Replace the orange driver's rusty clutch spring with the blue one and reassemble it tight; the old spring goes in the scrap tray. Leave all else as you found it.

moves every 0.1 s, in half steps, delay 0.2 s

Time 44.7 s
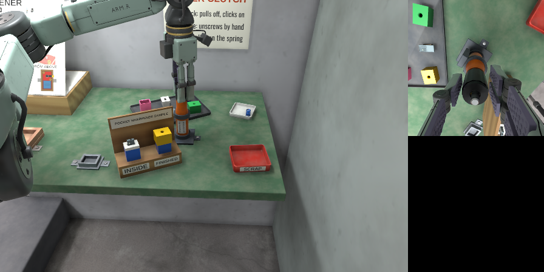C535 R486593436500600500547500412039e401553410

hold
hold
hold
hold
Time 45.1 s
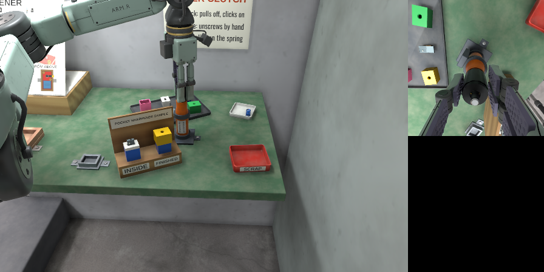C535 R485593436500600500547500412030e401553410

hold
hold
hold
R502500499500492500500
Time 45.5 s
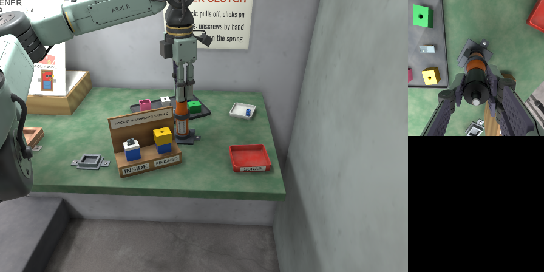C535 R485593436500600500547500412029e401553410

R500500500500454500500e497486497
R500500500500412500500
R500500500500392500500e497484497
R502498499500388500500
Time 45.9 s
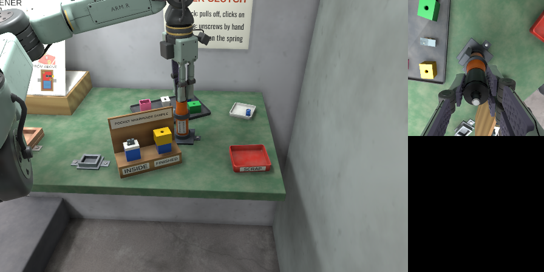C535 R485593436500600500566500425029e401552410

R502498499500390500500e497486497
R502498499500388500500e499480496
R500498500500388500500
R500498500500386500500e496482495
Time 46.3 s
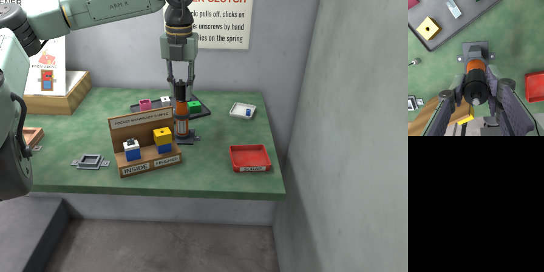C535 R485593436500600500600500508029e400548409

R500498500500388500500
R500498500500388500500e500474494
R500498500500386500500
R500498500500388500500e500474494
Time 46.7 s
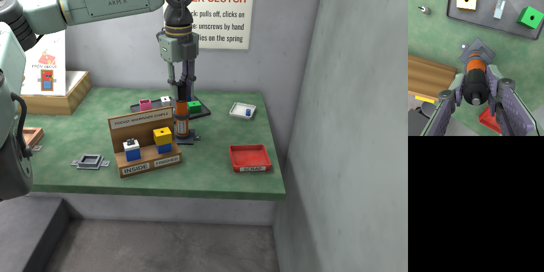C535 R485593436500600500560500580029e400543408

R500498500498388501500
R500498500498388501500e502472493
R500498500498388501500
R500498500498386501500e503468490
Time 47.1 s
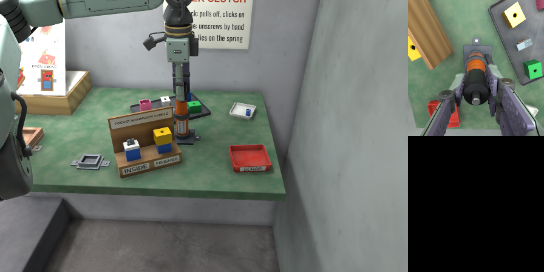C535 R485593436500600500492500600029e399540407

R500496500498390501500
R500496500498390501500e502498499
R500496500498386501500
R500496500500386500500
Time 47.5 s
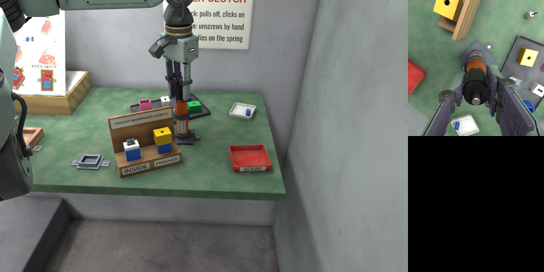C535 R485593436500600500421500561029e400533405

R500496500500390500500e499506503
R500496500500388500500
R500496500500386500500e501502502
R499498498500388500500e498504501
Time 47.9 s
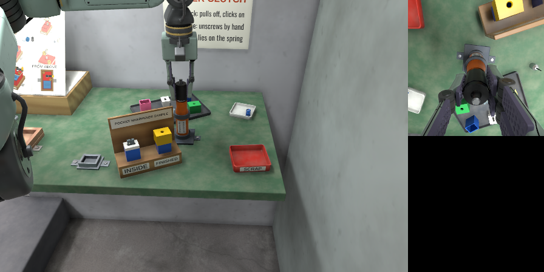C535 R485593436500600500402500482029e400534405

R502500499500390500500
R500500500500388500500e504478492
R499498498498388501500
R500500500500394500500e504468488
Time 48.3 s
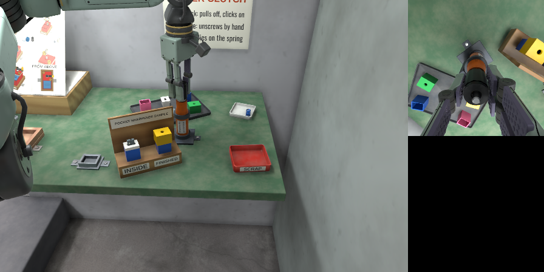C535 R486593436500600501456500410029e400532405

R500500500500436500500
R500500500500474500500
hold
hold
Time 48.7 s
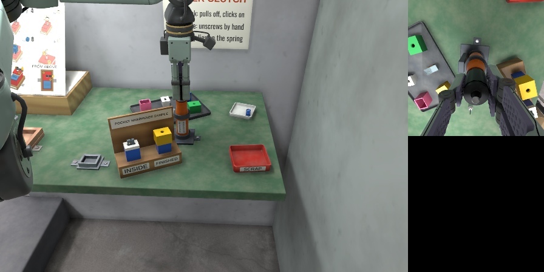C535 R486592436500600500505500400029e401528403

R500490500
R500476500
R500458500e499506503
R500446500e499506503
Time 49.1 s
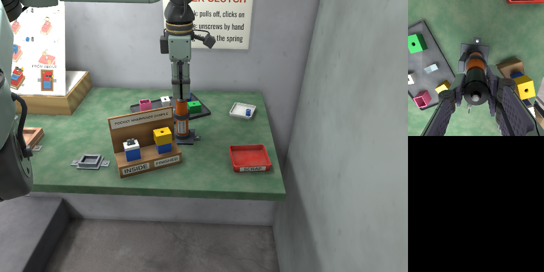C535 R486591436500600500505500400029e401528403

R500446500
R502450499
R511460502500506500500
R521474505500514500500
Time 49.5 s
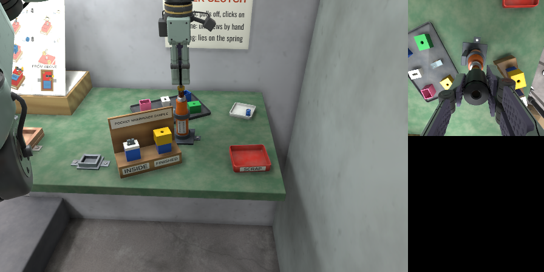C535 R486579435500600500505500400029e402526403

R537498508500524500500
R548518510500530500500
R553532510500536500500
R551536511502538499500
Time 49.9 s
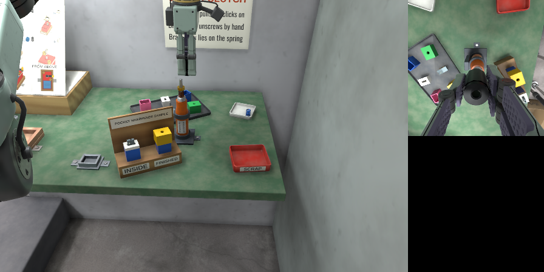C535 R493577437500600499489499401029e409528405

R548540510502538499500e542524516
R546542509502536499500e537524514
R543546508501536497500e535530515
R539548509499536498500e532530512
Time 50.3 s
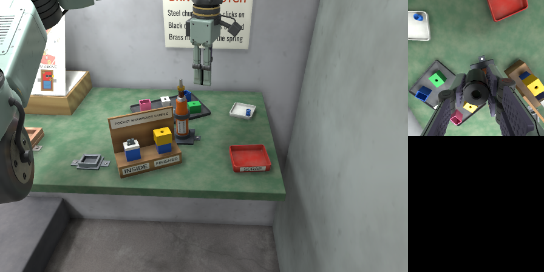C535 R503586439499600500462500408029e419534409

R537550508500536500500
R537550508502536499500
R534554507502536499500
R534556507500536500500
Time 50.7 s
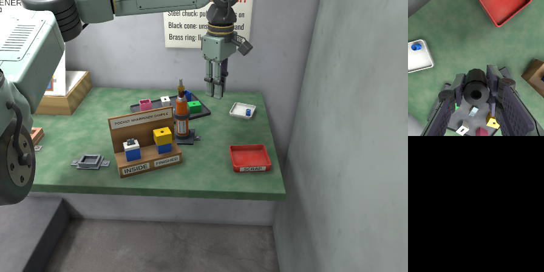C535 R512597441500600500438500421029e426541412

R534566507500536500500
R532578505499534498500e530538506
R523584504501526497500
R514578503502516499500
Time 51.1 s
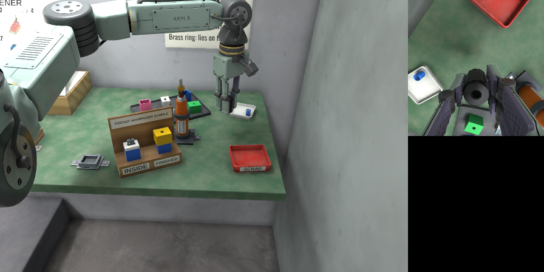C535 R519611442500600500420499441029e434549414

R506560500
R502542499
R498524501
R498514501
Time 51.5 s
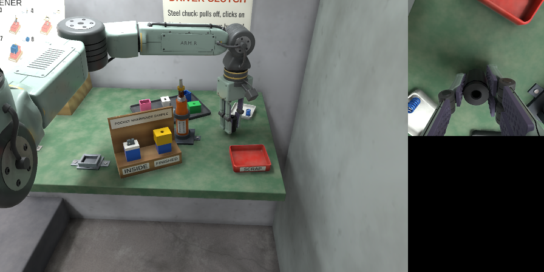C535 R521625443500600500415500447029e436557414

hold
R500504500
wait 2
R500500500
hold
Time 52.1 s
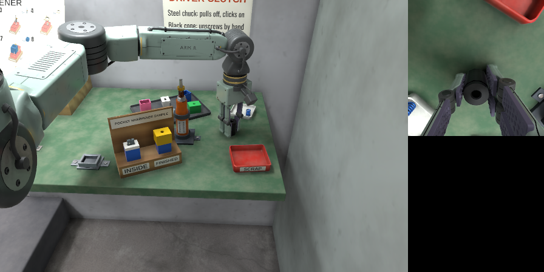C535 R521626443500600500416500446029e435558414

hold
hold
R500500500500500500513
hold
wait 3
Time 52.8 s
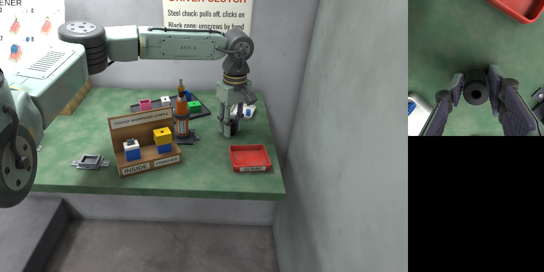C535 R521626443500600500416500446038e435558414

hold
R500496500
R500488500
R500470500
R500444500
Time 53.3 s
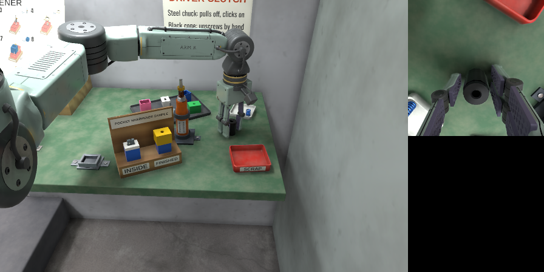C535 R521626443500600500416500446042e435558414

R496422499500504500492e497460497
R489410498500510500500e490454495
R482402498500518500500e485450493
R475402494498526501500e480454492
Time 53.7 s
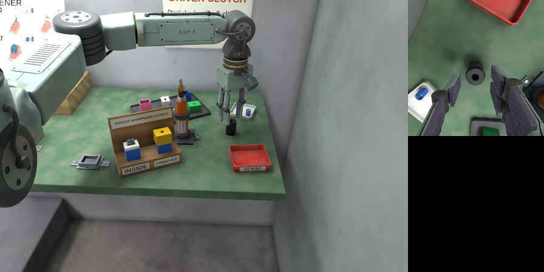C535 R520610443500600501414501449036e434550414

R470402494498532501500e478454491
R468402495500532500500e475456490
R468404493500532500500e479458489
R466410493498534501500e481460488
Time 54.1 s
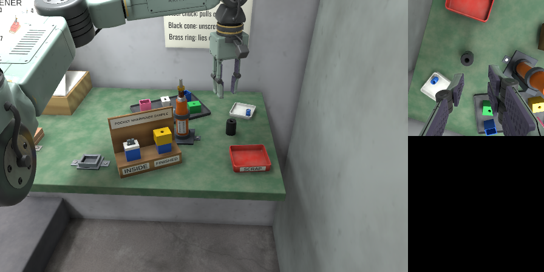C535 R514588441501600500405501469034e429540412

R461418493498534501500
R459434492500534500500
R454452491500536500500
R450474491501536502500
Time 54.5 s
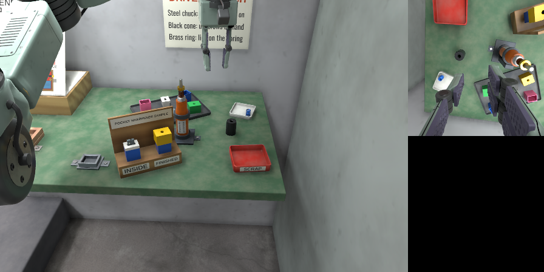C535 R506571440501600500400501494034e423533409

R445496488501536502500
R440518488498536501500e438514495
R440540488498536501500
R447556490498534501500
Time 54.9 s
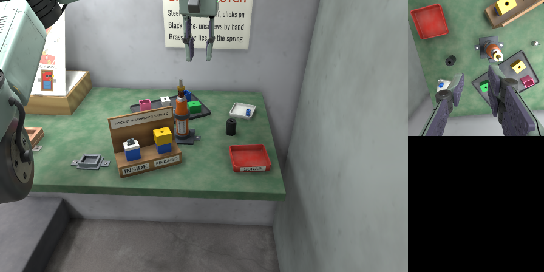C535 R494569437500600500402500521034e412534408

R461560493500530500500
R480554497500528500500e472528500
R495544498498526501500e489504498
R500532500498518501500e494492496
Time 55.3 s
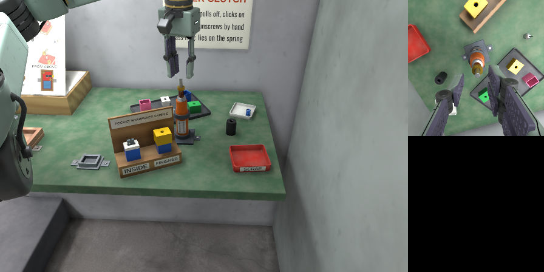C535 R485581436501600500410501544034e401541408

R500524500500510500500e497494497
R500516500
R500508500500502500500
hold
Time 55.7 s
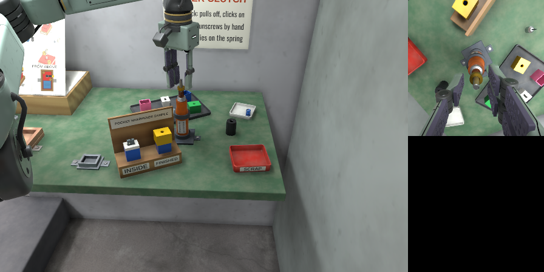C535 R485587436500600500415500552034e400540407

hold
R500500500500500500479
hold
hold
hold
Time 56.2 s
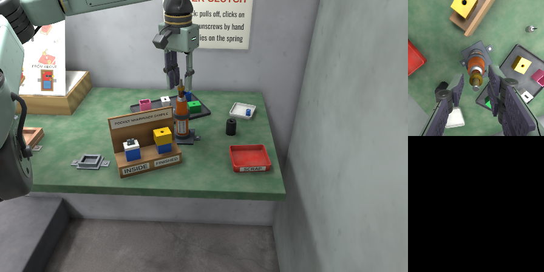C535 R485587436500600500415500553034e400541407

hold
hold
hold
hold
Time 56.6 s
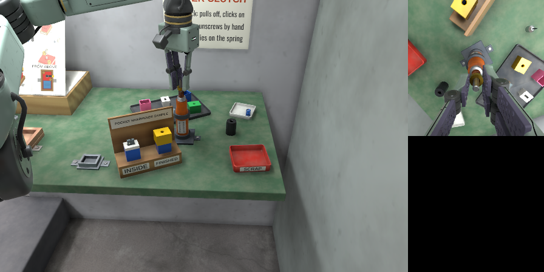C535 R485587436500600500415500553018e400541407

R500488500
R500474500
R500460500
R501452497
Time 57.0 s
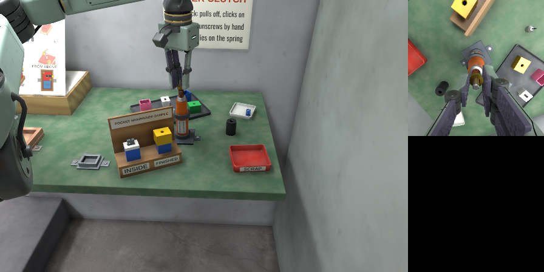C535 R485586436500600500415501553017e400541407

R510454488500502500500e511474496
R520466473500508500500e516476498
R535504455501518502500e521496505
R547544442500526500500e526516512
